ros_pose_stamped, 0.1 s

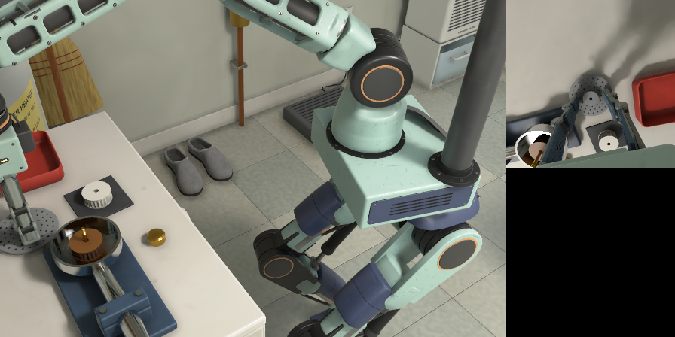R 650 86 34, 0 0 -100, 29 -96 0, 56. Base. Camera 456 776 678, -19 -73 -66, -97 25 0
pose: {position: {x: 0.6498, y: 0.0856, z: 0.0337}, orientation: {x: -0.989, y: -0.146, z: 0.001, w: 0.001}}
gripper: {position: 0.0564}
base: {forward: 0.0000, left: 0.0000, turn_left: 0.000}

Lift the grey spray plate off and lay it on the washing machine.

pose: {position: {x: 0.6407, y: 0.0941, z: 0.0637}, orientation: {x: -0.987, y: -0.159, z: 0.001, w: 0.000}}
base: {forward: 0.0001, left: 0.0000, turn_left: 0.000}
